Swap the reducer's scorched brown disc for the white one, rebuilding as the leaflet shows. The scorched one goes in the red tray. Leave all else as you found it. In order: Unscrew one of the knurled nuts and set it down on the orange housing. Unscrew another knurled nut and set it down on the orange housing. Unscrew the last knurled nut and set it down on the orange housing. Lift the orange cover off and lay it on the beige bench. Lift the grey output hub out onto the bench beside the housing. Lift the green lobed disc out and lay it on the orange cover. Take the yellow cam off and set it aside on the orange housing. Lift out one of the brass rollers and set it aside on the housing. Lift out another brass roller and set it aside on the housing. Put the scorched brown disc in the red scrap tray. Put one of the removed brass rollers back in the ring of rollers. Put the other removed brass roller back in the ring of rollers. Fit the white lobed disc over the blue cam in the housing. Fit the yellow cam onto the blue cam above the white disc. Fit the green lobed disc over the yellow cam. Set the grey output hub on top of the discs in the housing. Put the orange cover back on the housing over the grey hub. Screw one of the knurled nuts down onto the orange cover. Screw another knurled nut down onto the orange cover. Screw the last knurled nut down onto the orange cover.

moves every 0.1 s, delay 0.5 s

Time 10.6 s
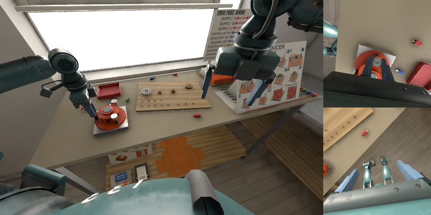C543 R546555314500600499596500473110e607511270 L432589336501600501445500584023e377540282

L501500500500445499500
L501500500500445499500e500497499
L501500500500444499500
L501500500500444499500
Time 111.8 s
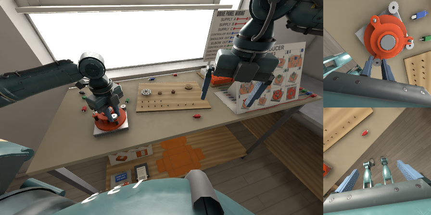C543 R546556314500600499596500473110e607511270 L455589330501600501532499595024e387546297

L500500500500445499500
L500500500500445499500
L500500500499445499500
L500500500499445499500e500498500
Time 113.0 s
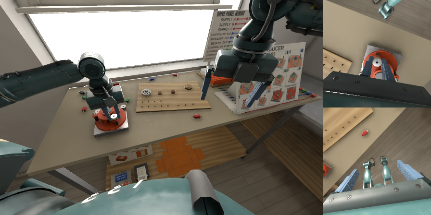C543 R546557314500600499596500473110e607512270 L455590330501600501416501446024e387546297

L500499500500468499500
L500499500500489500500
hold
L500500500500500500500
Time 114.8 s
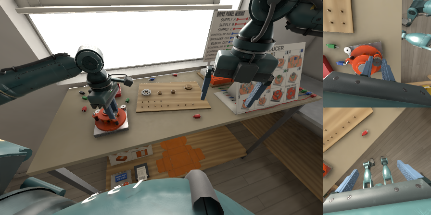C543 R546557314500600499596500473110e607512270 L456585330502600501480501402024e388545299

L502500500500524500500
L502500500500525500500
L502500500500530500500
L503500500499536500500
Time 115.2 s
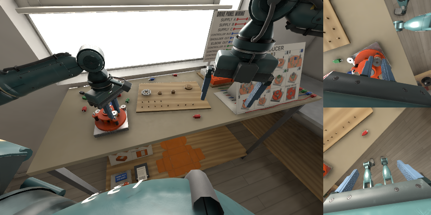C543 R546557314500600499596500473110e607512270 L457585330501600500447501415024e388545299

L503500500499543500500
L503500500500547500500
L503500500500549500500
L504500500500550501500e503498504
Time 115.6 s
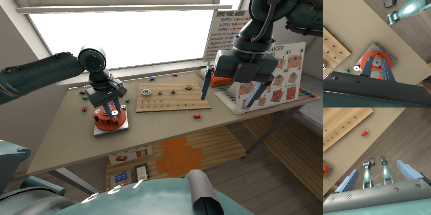C543 R546557314500600499596500473110e607512270 L457585329501600500419500442024e389545300

L504500500500550500500
L504499500500548500500
L503500499500545500500
L503500500500541500500
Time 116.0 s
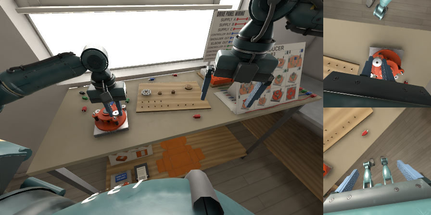C543 R546557314500600499596500473110e607512270 L459585329500600499400500504024e391546302

L502500500500533500500
L502500500500527500500
L502500500500525500500
L502500500500524500500
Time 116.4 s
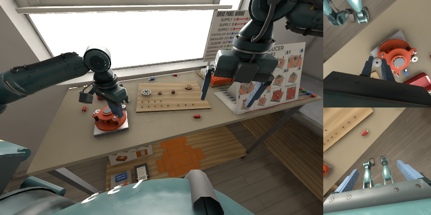C543 R546557314500600499596500473110e607512270 L460585329499600500428499570024e392546303

L501500500500524500500
L501500500500524499500
L502500500500524499500
L502500500500524500500e499497500
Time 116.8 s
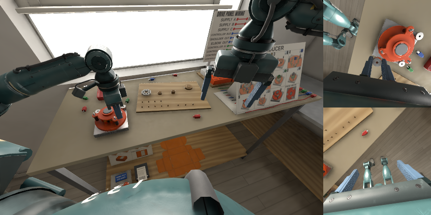C543 R546557314500600499596500473110e607512270 L461585329500600501469499595024e392546303

L501501500500524500500
L501501500500523500500
L502503500500519500500
L502507500500515500500
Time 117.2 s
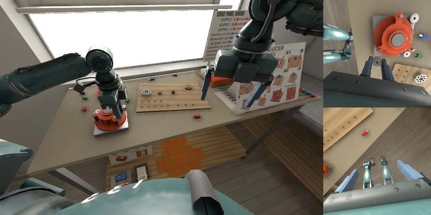C543 R546557314500600499596500473110e607512270 L462585329501600501505499600024e392547303

L502514500500508500500
L501520500
L500525500
L500526500
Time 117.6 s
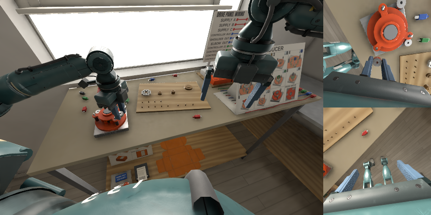C543 R546557314500600499596500473110e607512270 L463586329501600501539499592024e393547304

L500523500
L500518500
L500510500
hold
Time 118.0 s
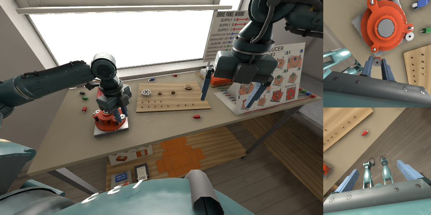C543 R546557314500600499596500473110e607512270 L463593329501600501549499587024e392550303

hold
hold
L500500500500501500510
hold
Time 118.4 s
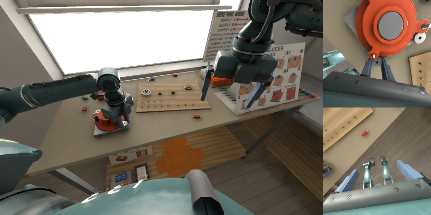C543 R546557314500600499596500473110e607512270 L463602329501600501548499588024e392552302

hold
hold
L500494500
L500482500
L500470500
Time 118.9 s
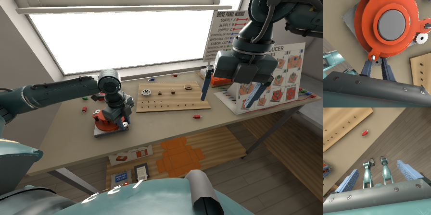C543 R546557314500600499596500473110e607512270 L464602330501600501549499587034e392552302

L500462500
L497462501500498500528
L491470504500495500500
L483481509500490500500
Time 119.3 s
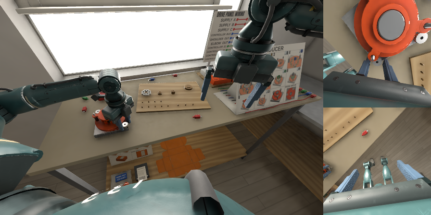C543 R546557314500600499596500473110e607512270 L464600330501600501549499587034e392551303

L475492514500484500500
L470499516500481500500
L469502516500480500500
L475507513500484500500
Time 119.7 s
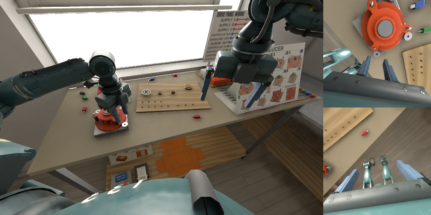C543 R546557314500600499596500473110e607512270 L462585330501600501547498588043e392547303

L484514509500490500500
L491515505500495500500
L497509502
L500503500
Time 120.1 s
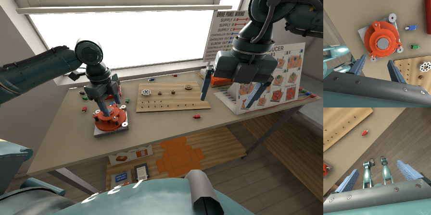C543 R546557314500600499596500473110e607512270 L451581336501600501525498597062e387545297

L500501500
hold
hold
hold
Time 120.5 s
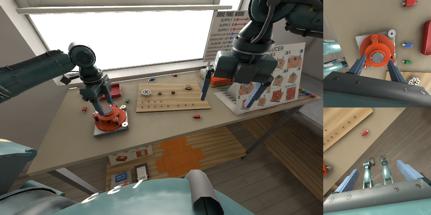C543 R546557314500600499596500473110e607512270 L445587339501600501511499599062e385546294

hold
L500502500
L501504500
L501509500
L500512500
L500509500
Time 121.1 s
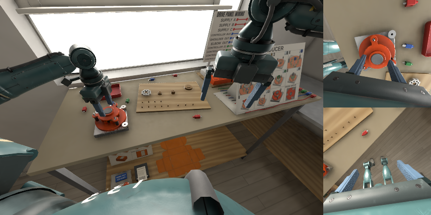C543 R546557314500600499596500473110e607512270 L445587339501600501511499599062e385546294

L500503500
hold
L500500500500500500482
hold
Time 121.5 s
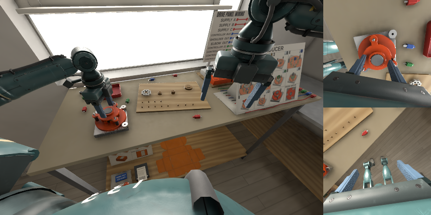C543 R546557314500600499596500473110e607512270 L445590339501600501511499599062e384547294

hold
hold
hold
L500500500500500500493
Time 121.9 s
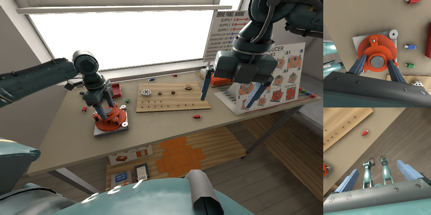C543 R546557314500600499596500473110e607512270 L445591339501600501511499599057e384547294

L500500500500500500504
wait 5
L500493500
L500487500
L500484500
L501483500e501493503
L507475499
L516467498
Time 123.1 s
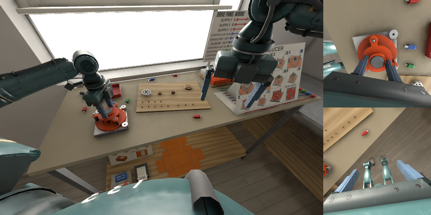C543 R546557314500600499596500473110e607512270 L445591339501600501511499599048e384547294

L530473496
L542486494
L548495493e530495530
L549499493e530490528
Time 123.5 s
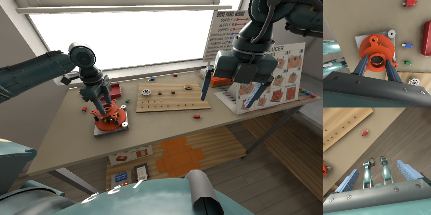C543 R546557314500600499596500473110e607512270 L446583339501600501512499599048e386544296

Re501498499 L549500493e533490526
L547503493e532490522
L539512494e528494517
L530521496e521503512
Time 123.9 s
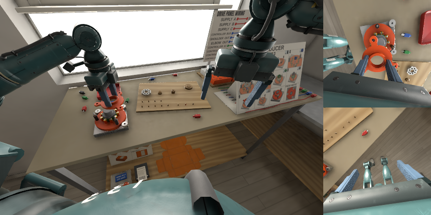C543 R546556314500600499596500473110e607511270 L460573337501600501512499599048e396542307

L517529498e510511506
L507533499
L502534499
L500534500
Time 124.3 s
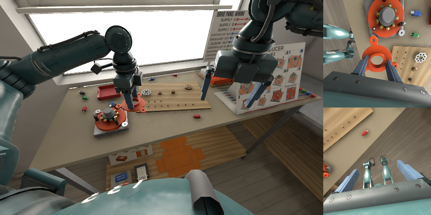C543 R546557314500600499596500473110e607511270 L481574333500600501512499599048e410538317

L500534500
L500532500
L500525500
L500516500
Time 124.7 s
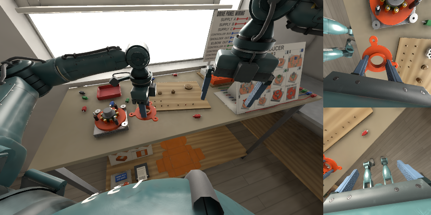C543 R546557314500600499596500473110e607511270 L487587333501600501512499599048e413544318

L500509500
L500504500
hold
hold
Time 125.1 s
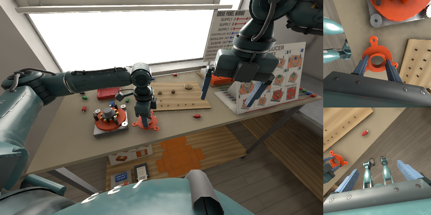C543 R546557314500600499596500473110e607511270 L487602333501600501511499599048e413550318

L500500500500500500511
hold
hold
hold
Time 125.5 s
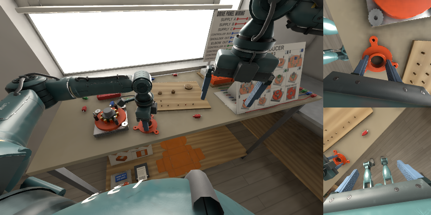C543 R546557314500600499596500473110e607511270 L487605333501600501511499599048e413551318

L500499500
L500492500
L500483500
L500474500
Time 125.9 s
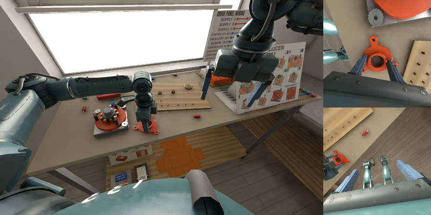C543 R546557314500600499596500473110e607511270 L487605333501600501511499599059e413551318

L500467500e501483502
L499464500e502482502
L498463500500500500486e500482501
L492461501500499500500
L483462502499497500500
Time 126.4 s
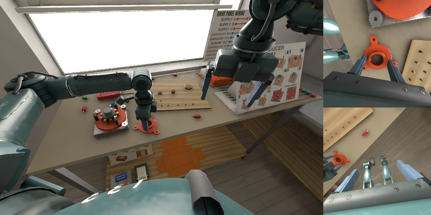C543 R546557314500600499596500473110e607511270 L487600333501600501511499599059e413548318

L470473504499494500500
L459488506500491500500
L454497507500489500500
L453500507500489501500
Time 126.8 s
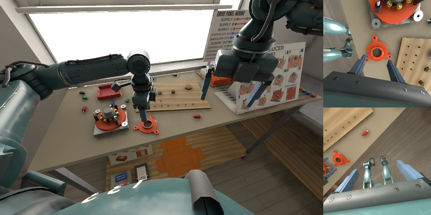C543 R546557314500600499596500473110e607511270 L487584333501600501512499599051e412540318

L453501507500490501500
L454503506500490500500
L460510505500491500500
L470518504500493501500
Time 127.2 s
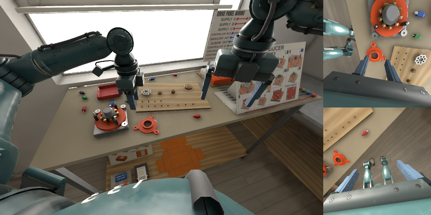C543 R546556314500600499596500473110e607511270 L472574335501600501501499600045e400538310

L482523503
L491523502500499500500
L497515500
L500506500
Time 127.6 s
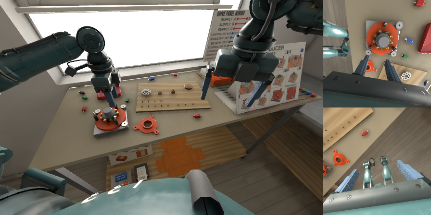C543 R546556314500600499596500473110e607511270 L452576338501600501485499599045e388540298

L501502500
hold
hold
hold
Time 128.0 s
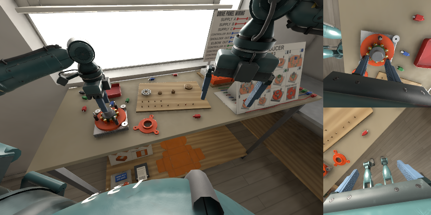C543 R546556314500600499596500473110e607511270 L445585339501600501481499598045e384542294

hold
L500502500
L499505500499500500500
L499511500
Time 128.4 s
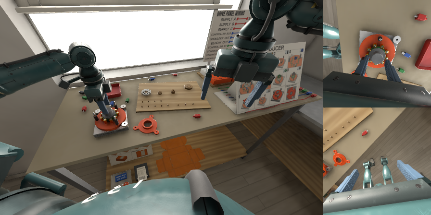C543 R546556314500600499596500473110e607511270 L445586339501600501481499598045e384542294

L500515500e499500499
L500511500
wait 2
L500499500500500500484
hold
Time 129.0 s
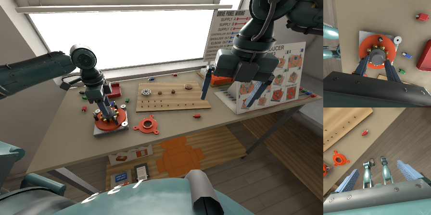C543 R546556314500600499596500473110e607511270 L445589339501600500481500598045e384543294

L500500500
hold
hold
L500500500500500500493
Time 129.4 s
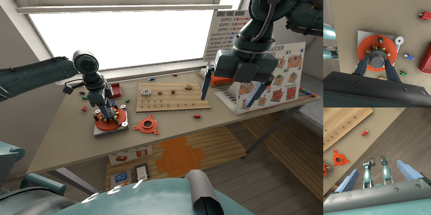C543 R546557314500600499596500473110e607511270 L445591339501600500481500598045e384543294

L500500500500500500504
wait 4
L500493500
L500487500
L500484500
L500484500
L500481500
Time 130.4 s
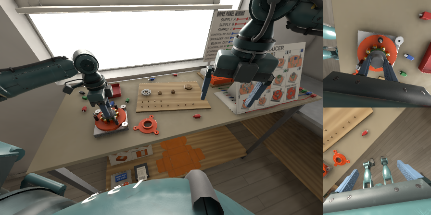C543 R546557314500600499596500473110e607511270 L445591339501600500481500598035e384543294

L498476500
L489470496
L478468492
L465480486
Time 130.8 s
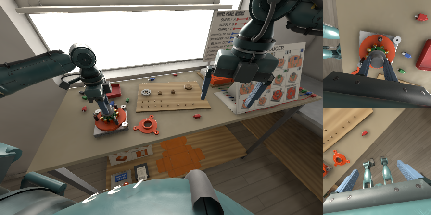C543 R546557314500600499596500473110e607511270 L445585339501600500481500598035e384542294

L456493482
L453501481
L455505481
L466516486
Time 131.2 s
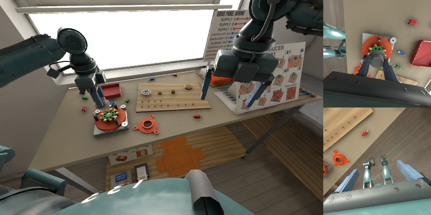C543 R546557314500600499596500473110e607511270 L440573338501600501481500598035e383539292

L478526491
L490534496
L497536499
L500537500
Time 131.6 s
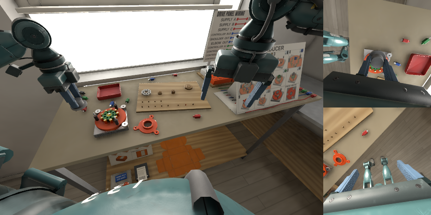C543 R546557314500600499596500473110e607511270 L421572330501600501481500598035e374539274

L500535500
L500527500e499503499
L500518499e499503500
L501510500e500501501
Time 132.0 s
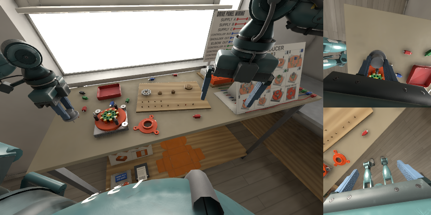C543 R546557314500600499596500473110e607511270 L415586328501600500481500598035e372539266

L501504500e499500500
L500502500
hold
hold
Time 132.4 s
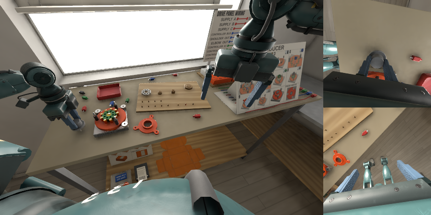C543 R546556314500600499596500473110e607511270 L415597328501600500481500598035e371540265

hold
L500499500500500500511
hold
L500500500
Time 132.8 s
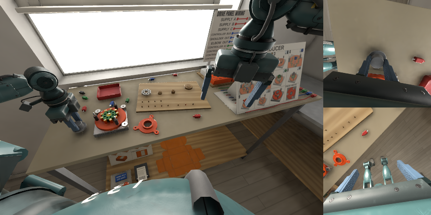C543 R546557314500600499596500473110e607511270 L415599328501600500481500598035e371540265

hold
L500496500
L500487500
L500477500
L500468500
L503464502500500502518
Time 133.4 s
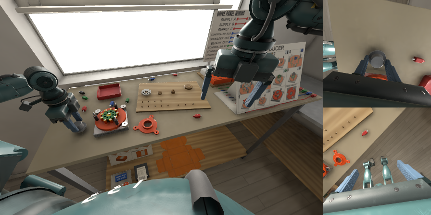C543 R546557314500600499596500473110e607511270 L415599328501600500481500598046e371540265

L510464505499499504500
L519473508497498509500
L529485512496498516500
Re500500500 L532494514496497519500e529499562
